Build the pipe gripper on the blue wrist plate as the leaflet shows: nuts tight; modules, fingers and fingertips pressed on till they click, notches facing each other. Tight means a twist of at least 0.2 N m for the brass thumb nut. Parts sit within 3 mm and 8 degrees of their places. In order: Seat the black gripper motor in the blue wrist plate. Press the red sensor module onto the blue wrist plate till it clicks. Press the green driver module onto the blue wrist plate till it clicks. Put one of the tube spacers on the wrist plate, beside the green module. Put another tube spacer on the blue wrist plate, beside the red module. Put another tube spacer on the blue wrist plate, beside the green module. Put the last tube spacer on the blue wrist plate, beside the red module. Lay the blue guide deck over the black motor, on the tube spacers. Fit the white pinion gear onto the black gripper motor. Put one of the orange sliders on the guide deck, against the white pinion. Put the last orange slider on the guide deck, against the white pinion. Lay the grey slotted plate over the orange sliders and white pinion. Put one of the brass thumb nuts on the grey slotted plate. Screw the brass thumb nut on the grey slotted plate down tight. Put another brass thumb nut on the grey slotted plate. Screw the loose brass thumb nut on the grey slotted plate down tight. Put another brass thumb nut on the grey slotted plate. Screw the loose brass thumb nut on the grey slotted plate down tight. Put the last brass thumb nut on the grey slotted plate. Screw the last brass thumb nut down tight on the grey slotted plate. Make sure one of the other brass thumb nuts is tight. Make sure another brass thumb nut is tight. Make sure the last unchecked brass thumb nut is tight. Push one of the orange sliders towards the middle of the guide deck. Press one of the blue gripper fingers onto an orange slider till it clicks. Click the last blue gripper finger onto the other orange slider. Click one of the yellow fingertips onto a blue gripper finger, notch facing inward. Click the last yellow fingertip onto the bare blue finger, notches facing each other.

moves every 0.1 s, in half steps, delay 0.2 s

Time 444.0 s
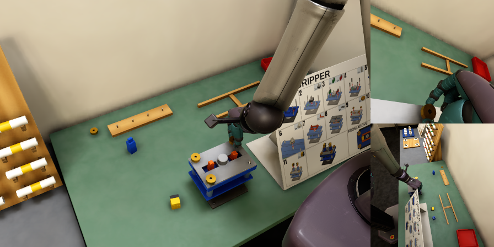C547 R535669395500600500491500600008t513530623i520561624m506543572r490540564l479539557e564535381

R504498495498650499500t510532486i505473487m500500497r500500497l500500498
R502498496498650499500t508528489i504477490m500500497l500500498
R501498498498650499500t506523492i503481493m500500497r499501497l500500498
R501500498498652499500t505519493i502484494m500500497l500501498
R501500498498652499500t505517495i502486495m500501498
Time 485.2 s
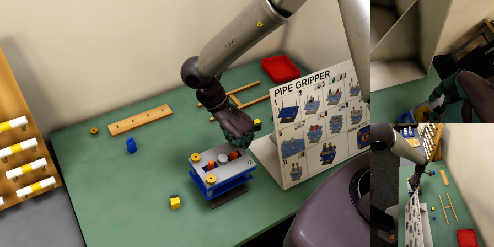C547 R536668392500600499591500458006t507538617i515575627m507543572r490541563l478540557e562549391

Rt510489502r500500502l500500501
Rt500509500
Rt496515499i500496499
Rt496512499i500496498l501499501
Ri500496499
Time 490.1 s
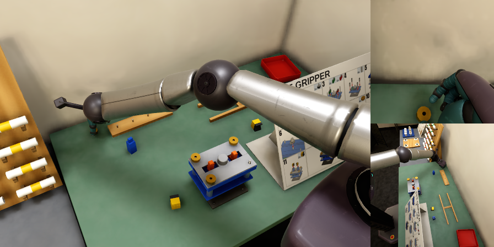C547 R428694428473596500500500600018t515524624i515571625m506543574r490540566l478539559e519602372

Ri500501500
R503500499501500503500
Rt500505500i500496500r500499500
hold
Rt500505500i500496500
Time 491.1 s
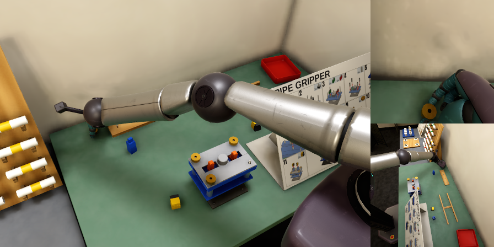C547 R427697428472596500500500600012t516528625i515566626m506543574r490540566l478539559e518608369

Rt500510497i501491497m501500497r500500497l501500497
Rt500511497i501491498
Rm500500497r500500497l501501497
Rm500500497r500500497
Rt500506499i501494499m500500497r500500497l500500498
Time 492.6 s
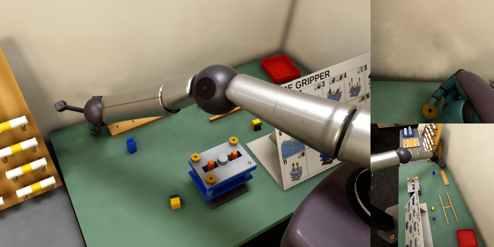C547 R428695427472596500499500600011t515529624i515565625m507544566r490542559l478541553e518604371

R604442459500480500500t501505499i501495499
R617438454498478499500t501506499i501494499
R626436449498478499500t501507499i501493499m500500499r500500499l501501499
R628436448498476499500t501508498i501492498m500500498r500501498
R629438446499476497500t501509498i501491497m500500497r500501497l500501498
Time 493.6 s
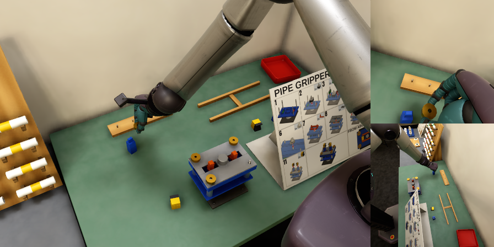C547 R470672410473596493472499596010t516529624i516564625m507545564r490543557l478541552e542552383

R631462442500474500500
R631468442500476500500
R634474441498476499500
R634480441497476501500
R635486442497476501500e642488506
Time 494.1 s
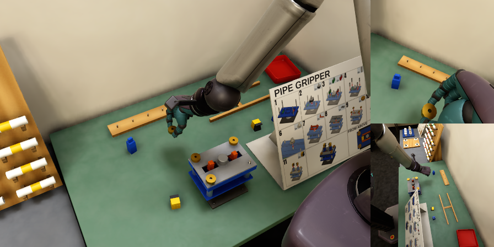C547 R496664399475596489456499590010t516529624i516564625m507545563r490543556l478542551e566540386

R634490441499476502500e646496502
R634492441500474500500e650502493
R634494441500474500500e654504479
R634496441500476500500
R625500446500478500500
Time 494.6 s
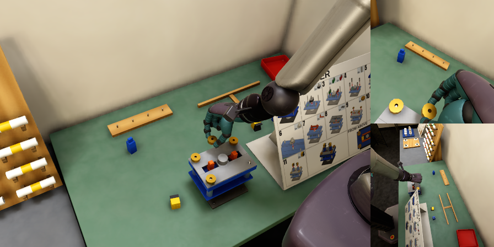C547 R522662388477596484442500581010t516529624i516564625m507545563r490543556l478542551e592537387

R602508454500482500500
R570512466498486499500t500506499i500495499
R539512480t500503499i500497499m500500501r500499501l501499501
Rm500499502r500499502l501499502
Rt500504499m500499503r500499502
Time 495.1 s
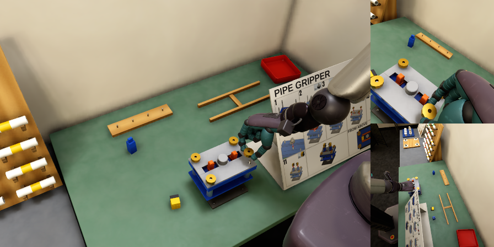C547 R543663378480596482432500573011t516529624i515564625m507545563r490543556l478542551e619539381

Rr500499502l500499502
hold
hold
hold
Rm500500502r500500501
R499500497
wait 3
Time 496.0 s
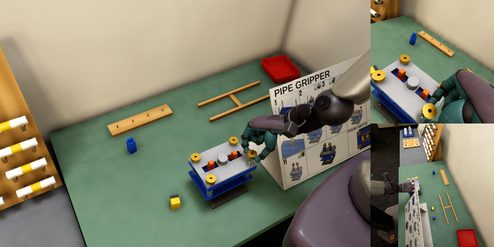C547 R545663378480596481431500572010t516529624i515565625m507544567r490541560l478540554e622540380

hold
R499502497
R499506497503500499500
R499510497
R499512497
R501514498
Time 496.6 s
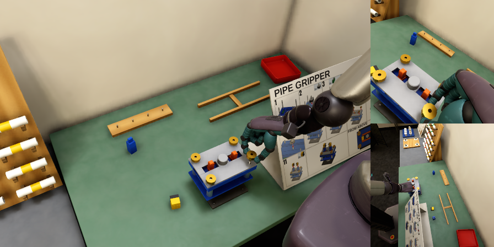C547 R544664378480596481431500572010t516529624i515565625m507544568r490541560l478540554e621541381

R501514498
R501514498
R499514497
R501512498
R501510498
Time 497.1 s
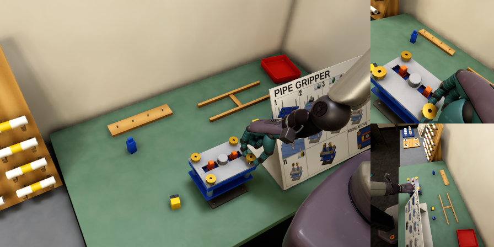C547 R544667378481596482431500572010t516529624i515565625m507544568r490541560l478540554e621544383

R501506498
R501504498
hold
hold
Rt500503500
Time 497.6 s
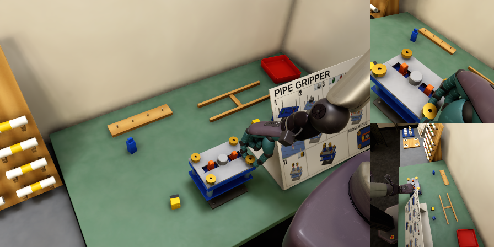C547 R544669378481596482431500572010t516529624i515565625m507544568r490541560l478540554e620546385

Rt500501500i500499500
Rt500499500i500501500
Rt500497500i500503500
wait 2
Rt500498500m500500502r500500502l500500502
hold
Ri500501501m499501503
Rm499500502r500500502l500500502
Rm500500502
Rm500500502r500500502l500500502
Rm500500502r500500502
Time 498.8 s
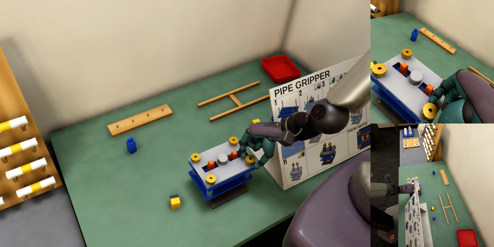C547 R544669378481596482431500572017t516525624i515570626m506544571r490541563l478540557e620546385

Rm500500502
R497498497509500491500r500499501
R496496494518500480500m500500501r500499501l501499501
R494496493528500471500
R494496493532500468500
R496496494525500474500
R499498497516500483500
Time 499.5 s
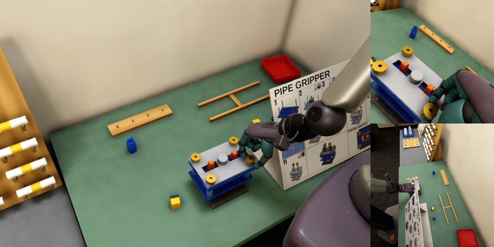C547 R544669377488599489431500572017t516525624i515570626m506544574r490540566l479539559e609542387

R501500498
R503502499
hold
hold
hold
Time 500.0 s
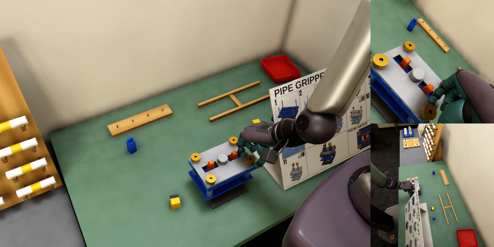C547 R544669377500600500431500572017t516525624i515570626m506544574r490540566l479539559e594539388

Rt500503500i500495500
Rt499505500i500493500
hold
Rt500502500i500496499
R503498499t501507498i501491497m500500499r500500498l500500499
Rt501513496i502486495m500500497r500500497l500500497
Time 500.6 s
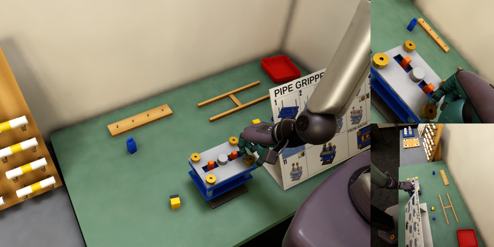C547 R544669377500600500431500572011t515528625i515565626m506544574r490540566l479539559e593539388

R503498499500502500500t501513496l501500497
R501498498500520500500t501515496i502484495m500500497r500500497e486508507
R501498498500546500500t502517495i503482494m500500497r500500497l501501498
R501498498500582500500m500500497l500500498
R501498498500608500500t502516495i503483494m500500497r500500497l500500498e411542528
R501498498500628500500t501515495i502486495m500500497l500500498
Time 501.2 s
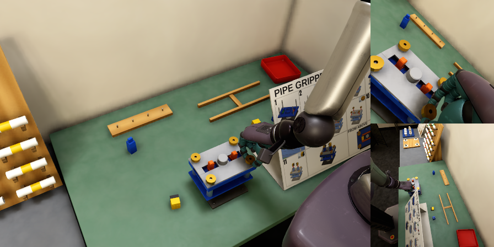C547 R544669378500600500441500581009t515529624i515563625m507544569r491540561l479540555e592540389

R503498497501636498500t502514496i502487496m500500497r499500497l500501498e415552523
R503498497501640498500t502514496i502488496m500500497r499501498l500501498
R502498495501640498500t503516495i502487496m500500497e450550519
R502498496499640497500m500501498r500501499l500501499
R502498496499642497500
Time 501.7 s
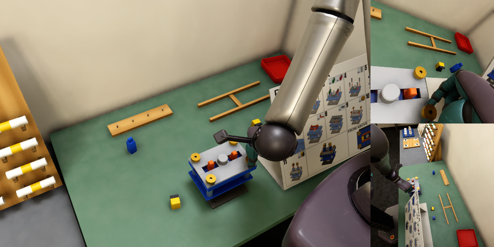C547 R544669378499600500524500597010t514528624i516562625m507544565r490541558l479541552e576549394

R502498496498642499500e504542520
R500498496500642500500r500501499
R499498497500642500500
R501498498498642499500e548534519
R501498498497640501500
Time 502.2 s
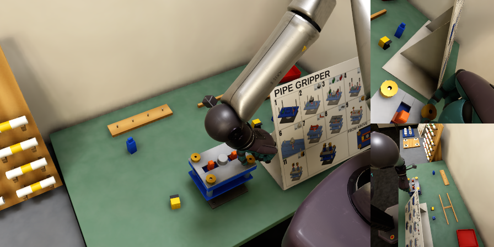C547 R544669378500600501593500537010t515529624i515563625m507545563r490542557l478541551e573557398

R501498498499638502500t502513496i502488496r500501499
R501498498499626502500t501505499i501495499
R500498500500606500500t500499500i500501500r500499500e570516505
R500498500498552499500t500497500i500503500r500499500
R500498500500492500500t500497500i500504500
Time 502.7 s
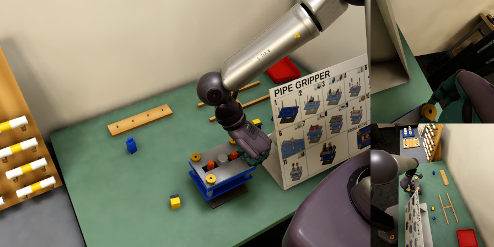C547 R544669377500600501585500447011t515528624i516563625m507545563r490543556l478541551e584562401

R499498497500432500500
R499498497500390500500t500499500i500503500m500499502r500500502l500499501
R500500496500366500500m500499506r500501504l500499503e427484491
R501498498500356500500i499501500m500498507r500499504l500499503
R501498498500352500500m500499507l501499506
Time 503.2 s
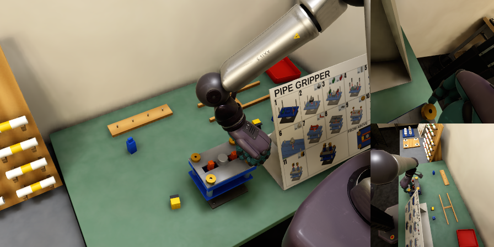C547 R544669377500600500594500466016t515525624i516568625m507544564r490541557l478541552e584562401

R500498500500350500500m500500502r500498504l501499504
R501498498503350499500m499500502r500498503l501499504e469464482
R501498498503350499500m499500502r500499503l500500502
R502498496502352501500r500500502
R502498496500352500500m500501502e522454479
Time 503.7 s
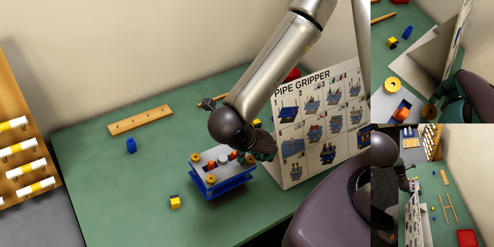C547 R544669378500600500584501554016t515525624i515569626m507543571r490539563l479539558e573556397

R502498496500352500500r500501501
R502498495500352500500t500502501i500496500r500501501
R502496495502364501500t500504501i500494500e580450477
R505498494500386500500t500501500i500494500
R504498495500442500500t500507498i501493498m500500499
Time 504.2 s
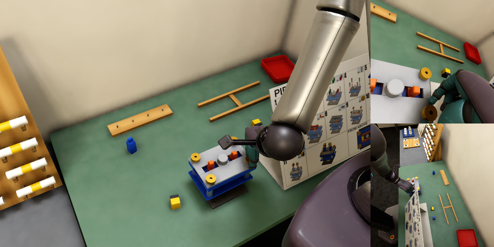C547 R544669378500600500499500600016t515525624i515569626m506543574r490540565l479539559e577547393

R505498498500504500500t501518495i503483495m500500497r500500497l500500497e503504503
R503500499499568502500t501518495i503482494l501500497e457530518
R501500498499610502500t502522493i504477491m500500497r500500497
R503500499500634500500t503520494i503480493m500500497r500500497l501501498e425552521
R503498497501646498500t503518494i502484494m500500497l500500498
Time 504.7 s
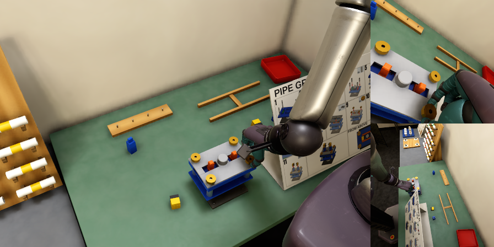C547 R544669378500600500474500597008t514530624i516563625m506544571r491540563l479539557e584544392

R503498497501650498500t504516495i501486495m500500497r499500497l500500498e456554520
R502498496501652498500t504514496i501488496m500500497r499500497l500500498
R502498496498652499500t504513497i501489497m500500497l500501498
R502500496498652499500i501490497m500500497r500501498l500501498e514546522
R502500496498652499500t504512497m500500497l500501498
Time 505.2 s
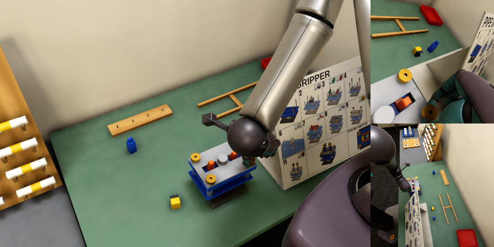C547 R544669378499600500565500576009t514529624i515562625m506544567r490540559l479540553e573553396

R502500496498652499500t503511497i501491497m500501498r500501499
R501498498498650499500t502510498r500501499l500501499e562534519
R501500498500650500500t502508498i501493498
R501498498500636500500t500503499i500497499
R501498498500614500500t500499500i500501500m500499500r500499501l500499500
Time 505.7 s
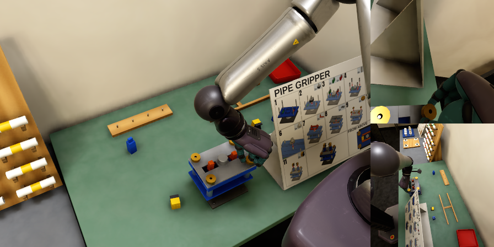C547 R544669377500600500600500494010t516529624i515563625m506545563r490541557l478541551e578561400

R501498498497558501500t500497500i500503500
R500500500499496502500t501496500i500504500e504506502
R499500497500432500500e461500500
R499500497500390500500i500503500m500500503r500500502l501500501
R499498497500366500500m500500506r500500504l501499503
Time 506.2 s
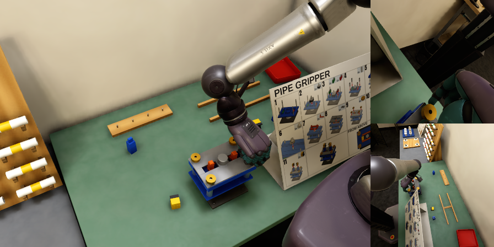C547 R544669377500600500579500439015t515525624i515567625m506544563r490541557l478541551e589563401

R501498498501356498500m500500506r500499504
R501498498501352498500m500500506r500500506l500499505e439470484
R500498500503350499500t499500500m500500505l500499504
R500498500502350501500m500499503l500500504
R501498498502350501500m500500502e485460480
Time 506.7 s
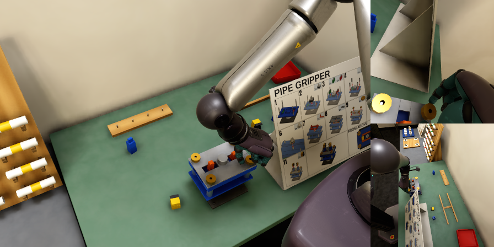C547 R544669377500600500597500525017t516524624i515569625m507543571r490540564l478539556e576560399

R502498496500352500500r500500501
R502498496501352498500l501500501e522456481
R502498496500352500500
R502498496502352501500t500503500i500497500
R502496495502366501500t500505500i500496500e580450479
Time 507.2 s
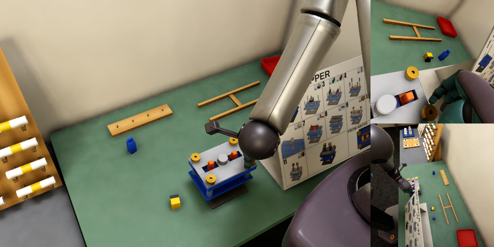C547 R544669378500600500529500596017t515524624i515569625m507543574r490540566l479539559e574552395

R503496493500384500500i500496500
R505498494500420500500t500499500i500496500
R506498496500454500500t501507498i501493498r500500499l500500499
Rt502519494i503482494m500500497r500500497l500500498
Rt503530488i505471487l500500497
